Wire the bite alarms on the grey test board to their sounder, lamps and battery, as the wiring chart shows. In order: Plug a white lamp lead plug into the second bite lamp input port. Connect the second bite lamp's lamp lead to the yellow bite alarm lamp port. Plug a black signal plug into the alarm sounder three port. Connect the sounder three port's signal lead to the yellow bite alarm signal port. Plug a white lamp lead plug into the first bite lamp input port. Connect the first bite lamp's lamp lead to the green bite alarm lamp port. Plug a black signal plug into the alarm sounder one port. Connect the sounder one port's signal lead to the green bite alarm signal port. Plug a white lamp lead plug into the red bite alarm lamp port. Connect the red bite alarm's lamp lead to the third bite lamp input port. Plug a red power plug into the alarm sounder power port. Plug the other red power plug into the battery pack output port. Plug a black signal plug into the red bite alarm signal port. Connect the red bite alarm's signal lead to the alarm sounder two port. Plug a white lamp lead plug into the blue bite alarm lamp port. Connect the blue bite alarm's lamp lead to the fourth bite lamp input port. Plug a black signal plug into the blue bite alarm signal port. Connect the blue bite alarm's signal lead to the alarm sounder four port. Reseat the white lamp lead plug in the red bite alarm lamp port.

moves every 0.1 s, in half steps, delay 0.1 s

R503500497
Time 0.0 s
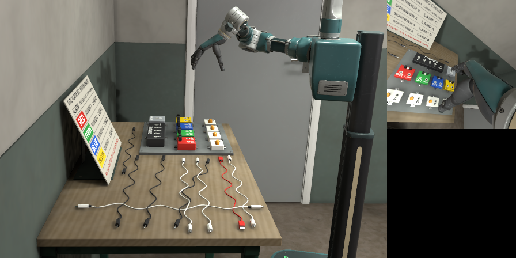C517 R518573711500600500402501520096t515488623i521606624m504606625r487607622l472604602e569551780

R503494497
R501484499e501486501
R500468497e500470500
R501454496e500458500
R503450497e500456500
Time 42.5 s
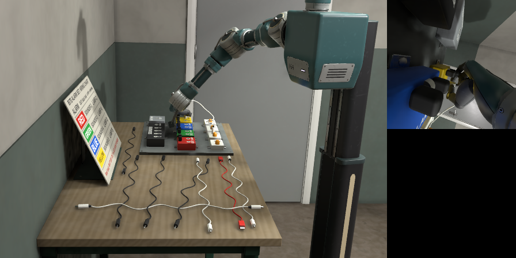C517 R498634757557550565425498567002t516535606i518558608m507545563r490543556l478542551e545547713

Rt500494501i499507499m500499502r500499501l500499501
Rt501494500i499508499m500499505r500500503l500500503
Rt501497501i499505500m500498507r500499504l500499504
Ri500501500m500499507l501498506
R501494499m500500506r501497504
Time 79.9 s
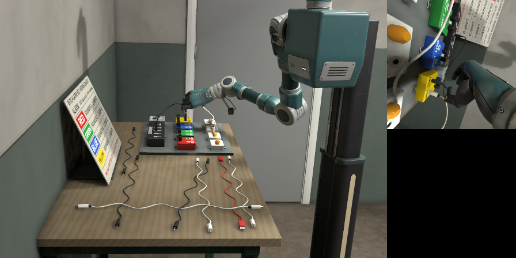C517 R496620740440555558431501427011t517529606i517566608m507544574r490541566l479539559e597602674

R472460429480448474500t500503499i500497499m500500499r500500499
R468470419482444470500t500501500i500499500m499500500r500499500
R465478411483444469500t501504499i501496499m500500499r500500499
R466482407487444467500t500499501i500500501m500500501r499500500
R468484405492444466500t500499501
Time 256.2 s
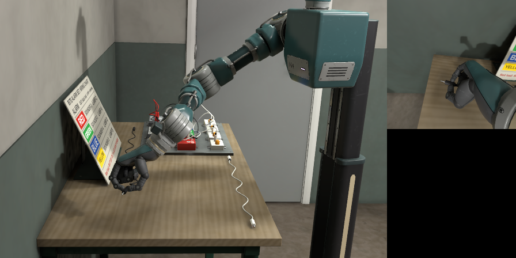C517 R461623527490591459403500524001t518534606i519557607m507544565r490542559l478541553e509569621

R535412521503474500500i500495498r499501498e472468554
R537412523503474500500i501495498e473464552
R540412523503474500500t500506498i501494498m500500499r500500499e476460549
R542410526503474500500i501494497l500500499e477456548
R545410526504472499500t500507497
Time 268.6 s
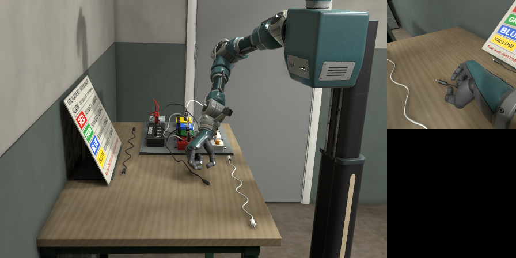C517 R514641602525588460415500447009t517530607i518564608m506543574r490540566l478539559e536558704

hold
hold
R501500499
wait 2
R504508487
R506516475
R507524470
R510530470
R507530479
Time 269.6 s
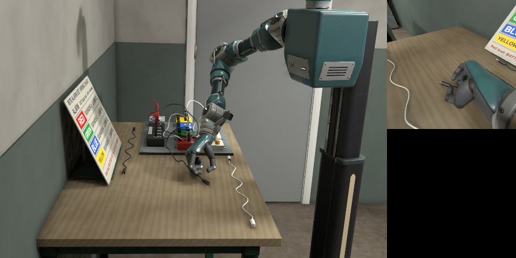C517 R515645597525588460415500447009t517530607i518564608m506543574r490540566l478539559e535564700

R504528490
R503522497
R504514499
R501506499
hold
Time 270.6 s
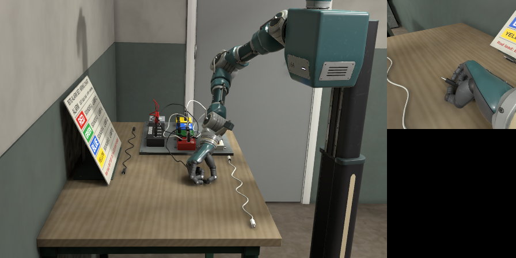C517 R515651595525588460415500447006t518532606i518562608m506543574r490540566l478539559e535568698

Ri500495500
Ri500499500
Ri500498499r500500499
Rt500503498i501495498m500500497r500500497l500501498
Rt500505497i501493497l501500497
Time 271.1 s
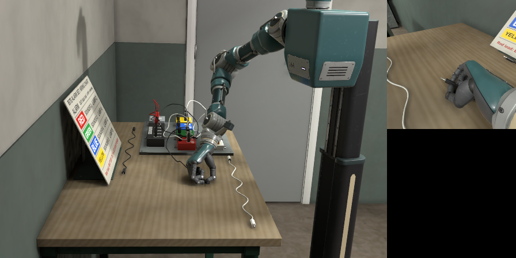C517 R515651595525588460415500447001t518534606i518558608m506543574r490540566l478539559e535568698

Rm500500497r500500497l501501497
Rm500500497r500500497l501501498
Rt500505498i501494498m500500497r500500497l501501498
Rm500500497r500500497l500500498
R504500499
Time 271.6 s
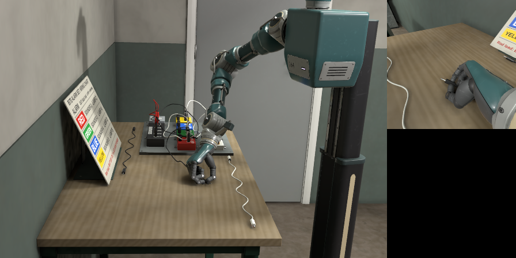C517 R515651595525588460415500447000t518535605i519557607m506543569r490540562l479540555e535568698

R503488500501500501500t500506498m500500497r500501497l500500498
R503470500503500503500
R500448503504502501500t500504499i501496498m500500497r500501498l500501498
R496430504506502503500t500502499i500497498m500501498r500501499
R487412510507506504500m500501500r500501500l500501500e489444523
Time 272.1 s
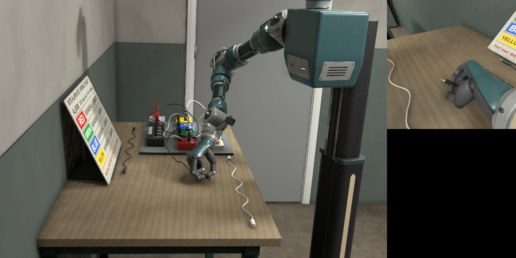C517 R515643596523589462415500448001t517534606i519557608m506543565r490541558l478541552e534562701

R480402517506514503500t501504498i501496498e494440525
R467406521504532501500i501495498r500501500e506454525
R457416525504550501500t501505498m500500499r500501499l501500499e510472518
R452430531503560500500i501494497e507484510
R450444535503564500500t500506497m500501498r500501498l500500499e500492506
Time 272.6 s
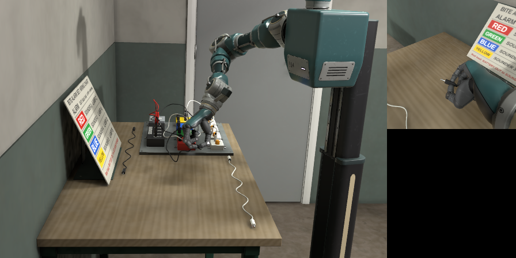C517 R505618602510592461403500475001t518534606i519556608m506544564r490543557l478541552e535552706

R450458549503562500500
R452472565506556500500t501506497
R462486583516542499500
R473496595524528496500
R481498600530520493500t501505498i501495497
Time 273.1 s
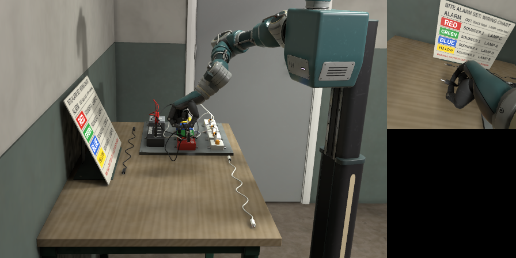C517 R493610617493594466402500521001t518535606i519556608m506545563r490543556l478541551e536549708

R485500602534516492500
R487500600535512490500
R487498600535510487500
R485498602538510487500t500504499i501496498
R485498602540508486500t500503499i501497498m500499501r500499501
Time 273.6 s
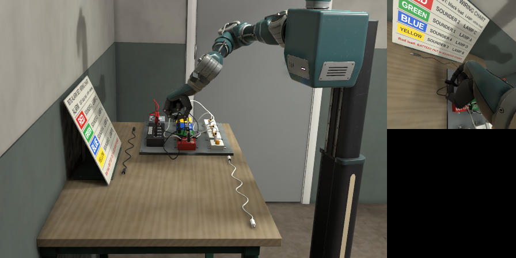C517 R489610647499600497406500535001t518535606i519556608m506545563r490543556l478541551e543540714

R485498599542508483500t500504498i500496498l501500501
R483498596547506482500t501505498i501495498l501500500
R477502585551502480500i501495497r499501500e476506487
R470504572554496480500t501506497i501494497m500501499r499501499
R462508552554484480500
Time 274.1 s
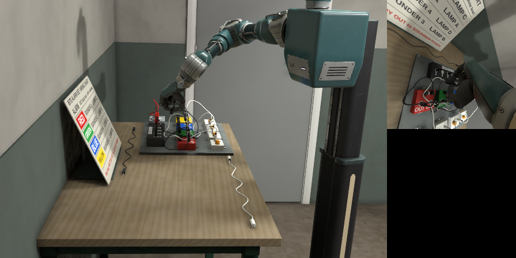C517 R485610676516592536408500540001t518534606i519556608m506544564r490542557l479541551e542538714

R462518538552474482500
R460528528550470487500
R459538524548468492500
R463548522540478494500
R469556520527490496500
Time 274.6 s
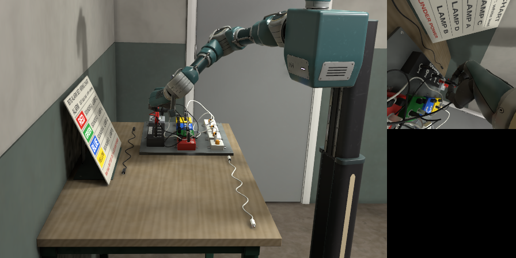C517 R473615689516561578402500520001t518535606i519556608m506545563r490543556l478541551e533546706

R479550513516496499500
R491538506507500501500
R499520501t500505498i501495497
Rt500503499i500497498
Rt500502499i500497499m500499502r500499501l500500501
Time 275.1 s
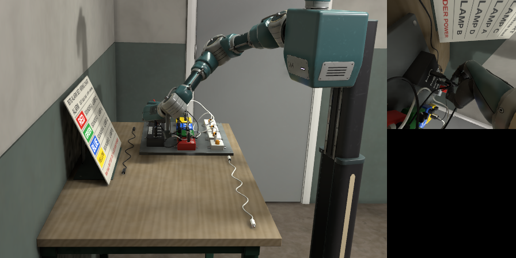C517 R468625693514549586401500516001t517535606i519556608m506545563r490543556l478541551e529554700

Rm500499503r500499502
Rl500499502
Rm500500502r500500502
hold
hold
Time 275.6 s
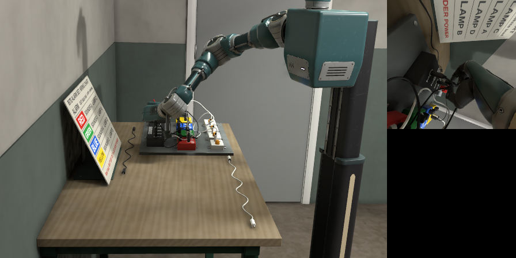C517 R468626693514549586401500516001t517535606i518557609m506544566r490542559l478541553e529554700

R504506504500500503500
R504512510497500506500
R504516507
R503514503
R503512497
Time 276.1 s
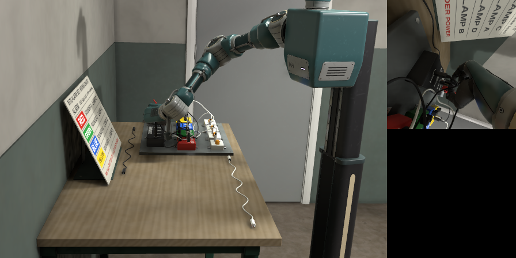C517 R468628695513551585401497516001t517535606i518557609m506544566r490542559l478540553e529554701

R503508497501500501500
R501506499
R503504500
R503502494
R503502492
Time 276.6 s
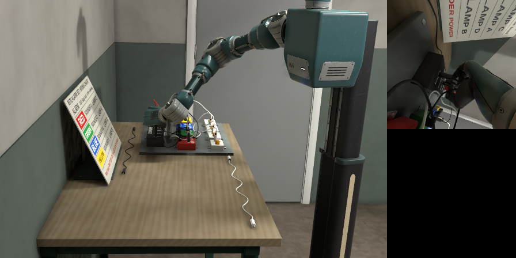C517 R468631694512550586401497516001t517535606i518557609m506544566r490542559l478540553e529556700

R501502490i501496497
R501502490t501503499i501495497l501500500
Rt501504499m500500499r500500499l501501499
Rt501505498i501494497m500500498r500500498
Rt501506498m500500497r500501497l500501498
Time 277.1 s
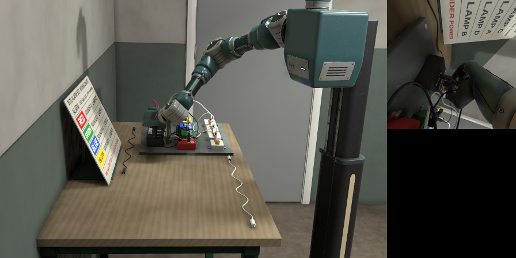C517 R468631693512550586401497516001t517535606i518557608m506544565r490542558l479541553e528557699

Ri501493497m500501498
hold
hold
R503504497t502509496i502491495
R503508497t503516491i504484490m500499501r500499501l501500501
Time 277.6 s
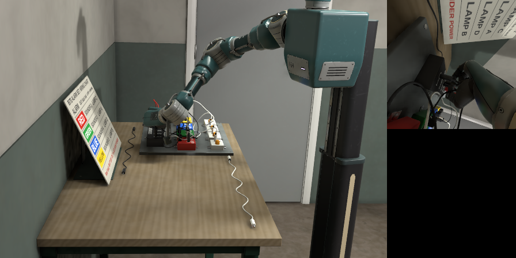C517 R468631693512550586401497516001t517535606i518556608m506545563r490543556l478542551e528557699

R504512496t504524484i505478483e494500494
R506514497
R504512499m500501499r500501499l500500499
R506516497i505477483
R506518497
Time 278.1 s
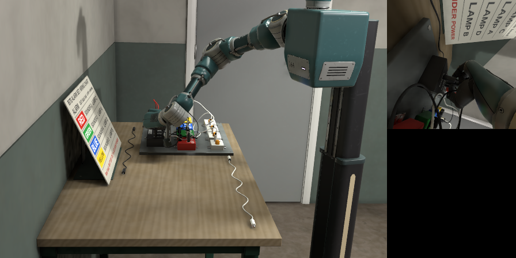C517 R468633693512550586401496516000t516536605i519556608m507545564r490543557l478542551e527557698

R508520497
R507520499
R508520497
hold
hold
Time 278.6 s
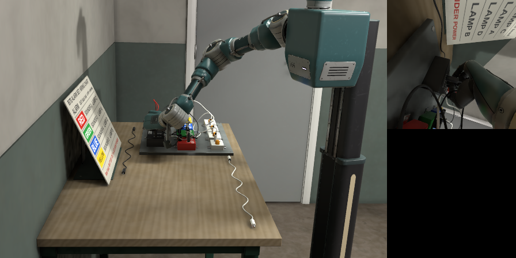C517 R468634693512550586401495517000t514537605i518557608m506545563r490543556l478542551e527558697

hold
R506514497
R504510499
R503506497
R501502499
Rt505516490i504483488m500499502r500499501l500499501
Rt504504498i501497496m500498507r500498505l501499503
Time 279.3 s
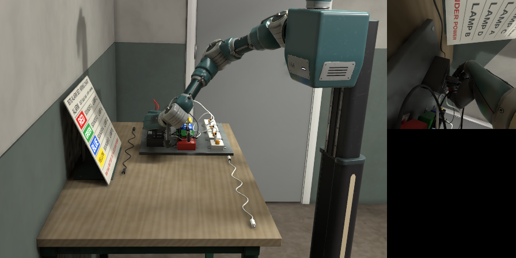C517 R468634693512550585401496516000t515536605i519556608m507545563r490543557l478541551e527558697

Rt502494501i499507499m500500508r500499506l501498507
Rt503492502i499509500m500500508r500499505l500499505
Rt502492502i499509501m500500505
Rt501496501i500504501r500500504l500500502
Rt500499500r500500504
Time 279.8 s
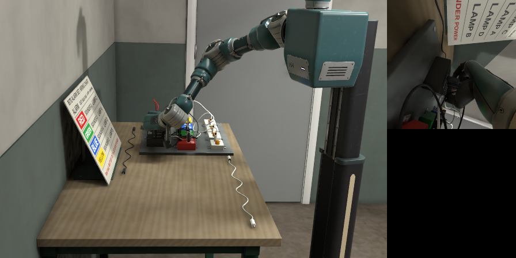C517 R468635693512550586401497516011t518528607i518566608m507544573r490541563l478540557e527558697

R503494497i500499500r500500505
R501480493t500501500r500499505l501500501
R499464487
R501446482496500499500r500499500
R506434472490498496500
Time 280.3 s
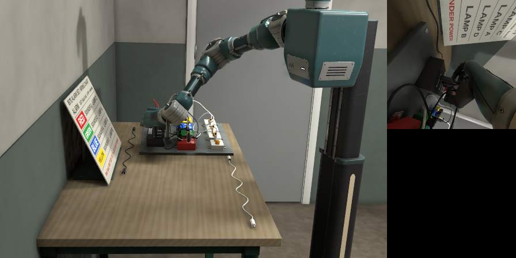C517 R468628690512551585401498516011t518529607i518565608m507544574r490540569l479539559e528555699

R514434449475496500500r500500497
R521444425459496504500
R524460408452496505500t499503499i500497499r500501498e508472517
R526474401450498504500t500500499i500499499
R526482398450498504500t500503498i500497498m500500499r500500499
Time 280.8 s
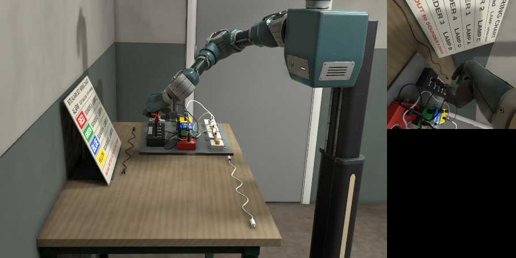C517 R472616669507579561401500512008t517530606i518564607m507544574r490540566l479539559e530548704

R529486398452498505500t500499500i500500501m500500501
R529488401453496504500m500500501
R529490401455496503500t500499501i500501501
R530492400456498504500e493504493
R531492398459498504500e490512487
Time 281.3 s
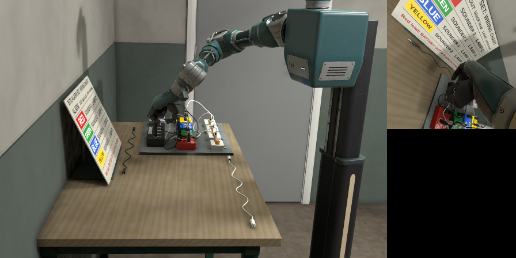C517 R479614640502597523400500510009t518530606i518564608m507544575r490540566l479539559e530549703

R531494398463496503500e490522484
R534496401465496501500e489526480
R536496403467496501500e485526473
R540498401473496501500
R546502401479496501500
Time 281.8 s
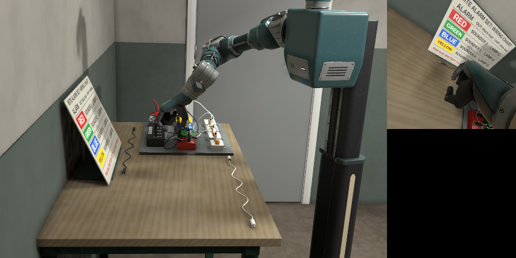C517 R487613614500600494400500507009t518530606i518564608m507544575r490540566l479539559e527555698

R553504405482496501500
R558504408484496501500e480546443
R564506411487496501500e482548436
R567506414489496500500e486550432
R570508417489498500500e495554429
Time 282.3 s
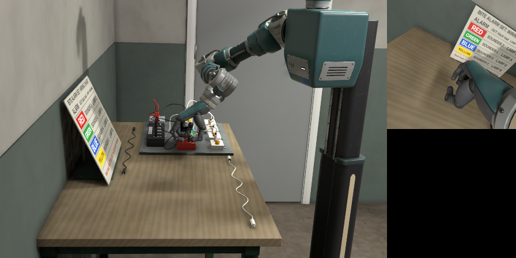C517 R501614588499598479400500503009t518530606i518564608m507544575r490540566l479539559e521568682

R571510418489498500500e499554425
R571512418490496501500e505550422
R572512420492496500500e510548419
R575512420492496500500e516546419
R577516421492496500500e522544419
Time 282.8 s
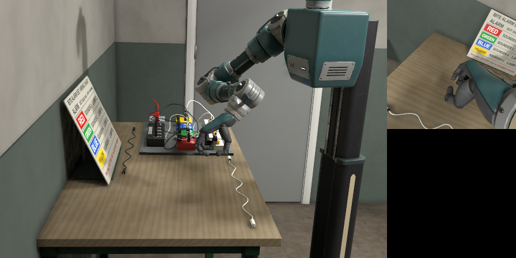C517 R520617566500595470400500500009t518530606i518564608m507544575r490540566l479539559e521583660

R575518423490496499500e527542422
R575522425490496499500e533538425
R574526427489498500500e537534429
R570538431487496501500e540530444
R562552438486496500500e541528462
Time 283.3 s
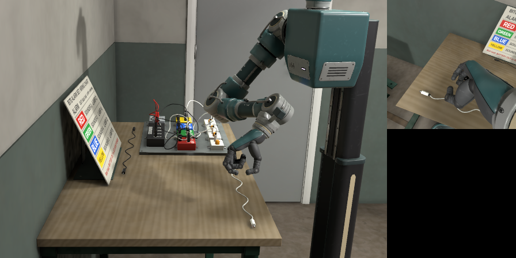C517 R540624544501592461400500497009t518530606i518564608m507544575r490540566l479539559e529594638

R541564459487498499500e533522485
R520566477493498499500e523514503
R507556493496498499500e514508509
R503540497e508506509
R501522501497500500500e504504507
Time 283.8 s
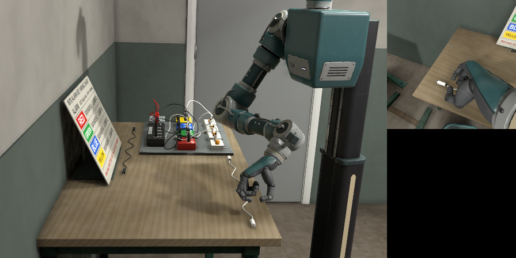C517 R548640536503589454400500495009t518530606i518564608m507544575r490540566l479539559e537600634

hold
hold
R501500499
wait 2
R499506487
R493514476
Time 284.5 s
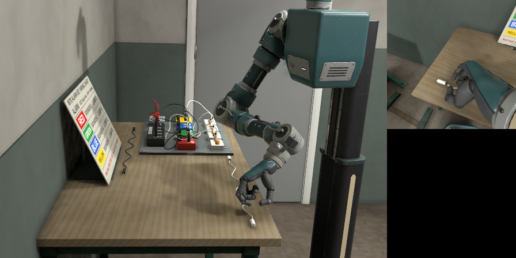C517 R547641536503588453400500495009t518530606i518564608m507544575r490540566l479539559e537600635

R492524469
R492530469
R496532479
R500528489e506500489
R501522496e501500493
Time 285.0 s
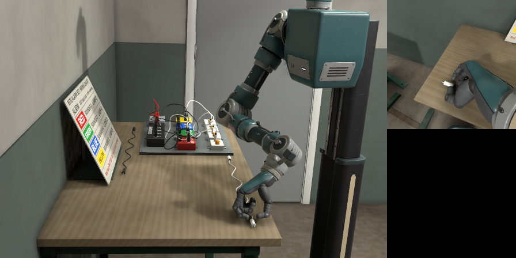C517 R545649529503588453400500495009t518530606i518564608m507544575r490540566l479539559e539600629

R501516499e501500496
hold
hold
Rt500503500i500497500
Rt499505500i500495500
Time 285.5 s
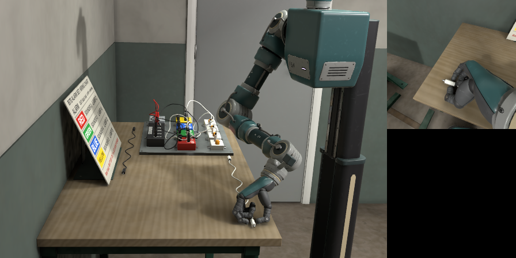C517 R545651529502588453400500495008t518531606i518564608m507544575r490540566l479539559e539600629

hold
Rt500503500i501495500
Ri501495500
Rt500498500i500499500
Rt500499499i500499499m500500499
